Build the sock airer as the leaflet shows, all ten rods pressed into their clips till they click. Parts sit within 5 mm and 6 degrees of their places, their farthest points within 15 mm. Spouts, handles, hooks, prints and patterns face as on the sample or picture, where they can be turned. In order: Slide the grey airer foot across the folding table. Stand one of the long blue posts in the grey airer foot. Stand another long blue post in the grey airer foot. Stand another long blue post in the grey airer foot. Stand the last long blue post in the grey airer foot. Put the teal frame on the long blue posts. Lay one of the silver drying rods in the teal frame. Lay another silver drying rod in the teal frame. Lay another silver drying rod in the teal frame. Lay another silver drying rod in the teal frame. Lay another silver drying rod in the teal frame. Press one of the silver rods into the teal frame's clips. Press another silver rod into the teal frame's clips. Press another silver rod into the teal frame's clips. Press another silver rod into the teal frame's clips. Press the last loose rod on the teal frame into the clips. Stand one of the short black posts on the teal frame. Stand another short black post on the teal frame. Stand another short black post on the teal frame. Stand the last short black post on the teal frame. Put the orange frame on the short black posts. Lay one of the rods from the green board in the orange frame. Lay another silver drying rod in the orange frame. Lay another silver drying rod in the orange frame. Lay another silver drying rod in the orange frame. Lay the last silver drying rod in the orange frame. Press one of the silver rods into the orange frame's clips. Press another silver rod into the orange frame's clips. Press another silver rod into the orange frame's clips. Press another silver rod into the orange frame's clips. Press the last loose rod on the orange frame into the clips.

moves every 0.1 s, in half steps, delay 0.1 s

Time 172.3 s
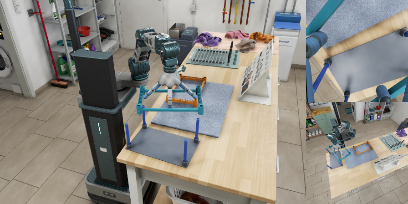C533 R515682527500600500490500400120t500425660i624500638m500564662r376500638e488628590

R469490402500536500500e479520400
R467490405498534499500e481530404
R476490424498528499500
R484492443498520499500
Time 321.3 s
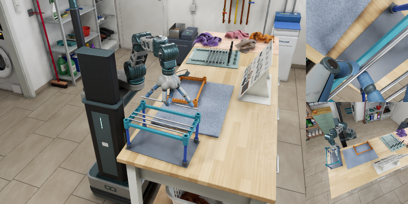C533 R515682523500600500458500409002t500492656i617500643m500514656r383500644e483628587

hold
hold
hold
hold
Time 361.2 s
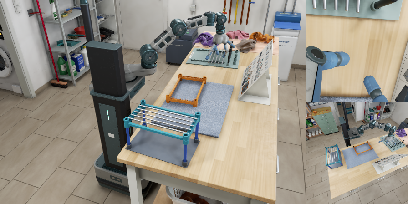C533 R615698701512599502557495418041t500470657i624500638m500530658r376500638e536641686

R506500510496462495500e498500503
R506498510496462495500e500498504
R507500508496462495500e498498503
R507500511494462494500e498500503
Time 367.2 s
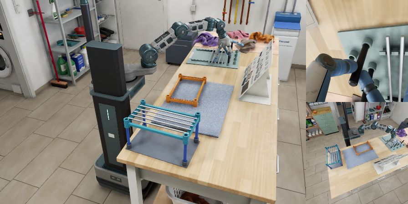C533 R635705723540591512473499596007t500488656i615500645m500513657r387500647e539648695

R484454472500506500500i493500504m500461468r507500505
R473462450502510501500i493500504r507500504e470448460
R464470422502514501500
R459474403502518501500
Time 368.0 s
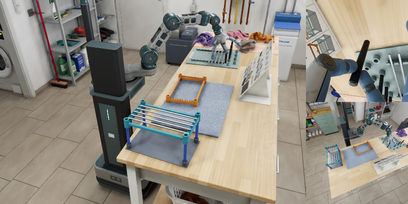C533 R621692694543590506492497600007t500488656i603500652m500513657r400500655e521627676

R455480396501518503500i496500502
R455480394499520502500
R456480392499520502500i496500502
R455480394500518500500e452484454
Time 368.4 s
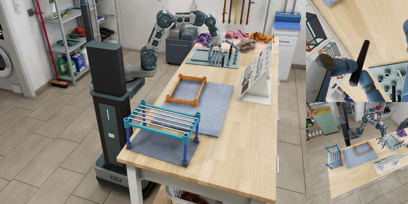C533 R611687672543590500506497600007t500488656i600500654m500513657r403500656e510621667

R454480395500518500500e454486455
R455478394499518502500
R455478396499520502500
R456480395499520502500
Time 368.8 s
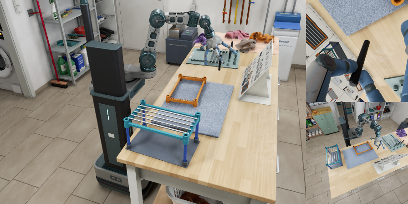C533 R600683650543590495519497598007t500488656i598500655m500513657r403500656e500618659

R455480394499520502500
R456480395499518502500
R455480396499518502500
R455480394499520502500
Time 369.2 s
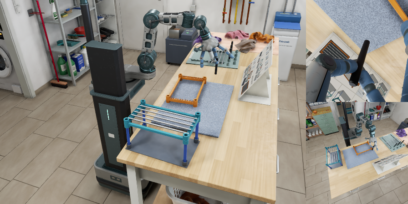C533 R590679628541591489532497595007t500488656i597500655m500513657r403500656e493617654

R456478395497520501500
R455480396497520501500
R456480395497520501500
R455480394497518501500
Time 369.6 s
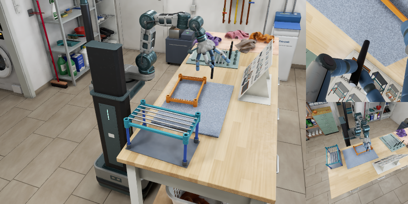C533 R580674606538591482546498589007t500488656i597500655m500513657r403500656e490617648

R456480395499518502500t500524484m500460467
R456480395500520500500e495502456
R456480395500520500500e496504454
R455478394497520501500e501504454
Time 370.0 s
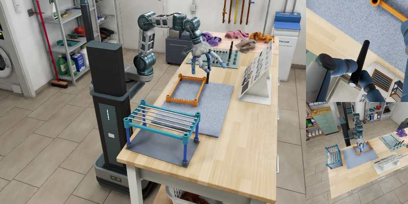C533 R570670583535591476558499582007t500488656i597500655m500513657r403500656e489618640

R456480395497518501500e503506454
R457480397500518500500
R455480394500520500500
R456480395498520499500
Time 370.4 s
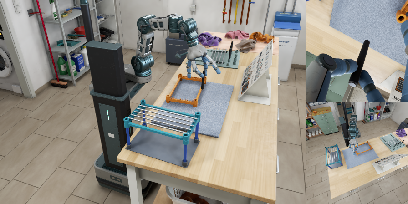C533 R560666561531591472568500573007t500488656i597500655m500513657r403500656e489619628

R458480396498518499500
R457480397500518500500
R460482408500516500500
R469488429498512499500
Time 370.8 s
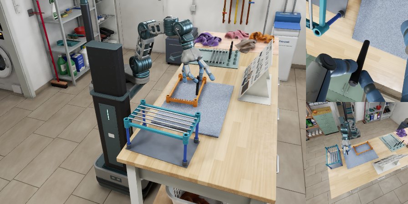C533 R550662540527591468577500563007t500488656i597500655m500513657r403500656e491624614

R482492455498508499500
hold
R500498496
hold
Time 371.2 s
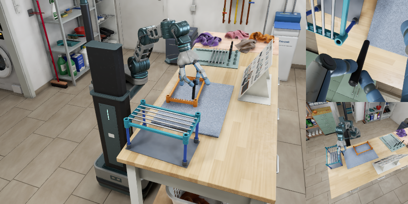C533 R546660532525591466580500560007t500488656i597500655m500513657r403500656e491627609

hold
hold
B493500500
B482500502
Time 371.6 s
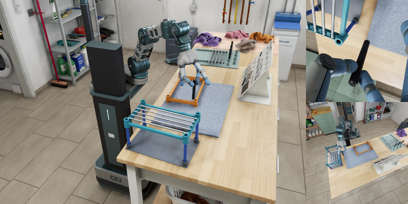C533 R546660531525591466580500560007t500488656i597500655m500513657r403500656e490627608

B470500504
B459500505
R500500500 B449500506
B442499507
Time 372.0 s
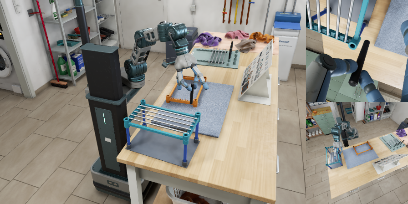C533 R541660516526591466580500560007t500488656i597500655m500513657r403500656e484627593

Rt500524485m500460466 B438499508
B437499507
B438500505
B442500505
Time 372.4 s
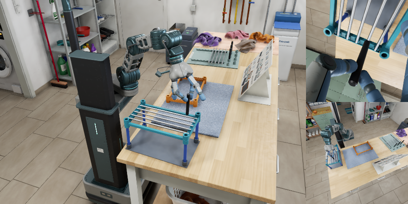C533 R533660493526591467578500562007t500488656i597500655m500513657r403500656e476627569

B448500506
B457500506
B467500504
B479500502
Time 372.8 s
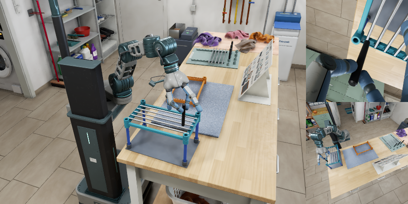C533 R528660476527591467577500563007t500488656i597500655m500513657r403500656e469627551

hold
hold
hold
hold
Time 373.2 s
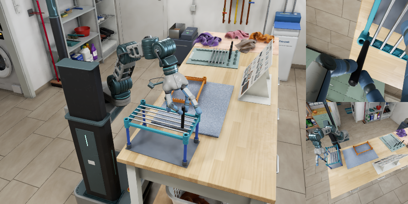C533 R528660475527591467577500564007t500488656i597500655m500513657r403500656e469627549

hold
hold
hold
R506504490
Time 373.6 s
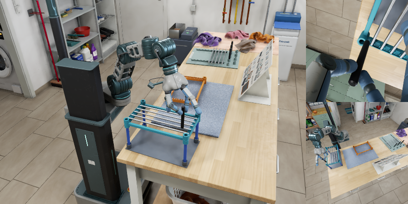C533 R528660475527591467577500563007t500488656i597500655m500513657r403500656e469627549

R511508481501500498500
R513512477503502499500
R510514478504502498500
R511518485
